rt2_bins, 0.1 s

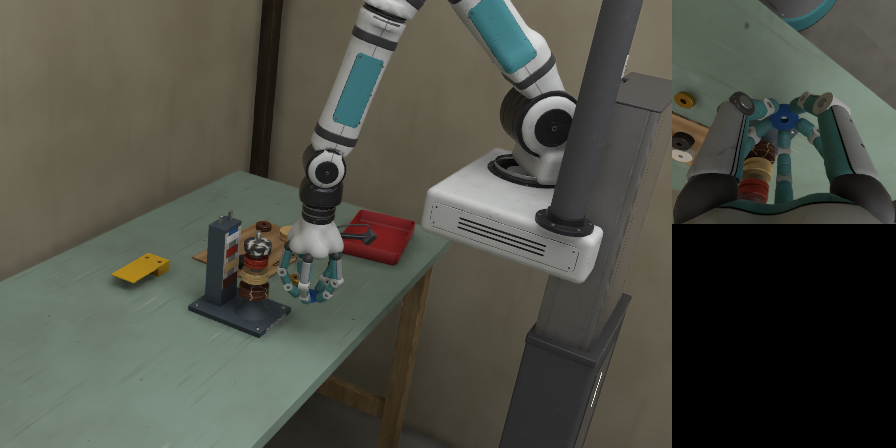R 349 237 90, 0 -1 -100, 30 95 -1, 32, tips 0 -23 147, 23 -7 146, 14 20 146, -14 20 147, -23 -7 146. Camera -269 1315 789, 43 -80 -41, -85 -52 12

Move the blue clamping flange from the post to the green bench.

0 128 127 112 128 128 128 227 128 128 128 128 128 128 128 128 128 128 128 128 128 128 128
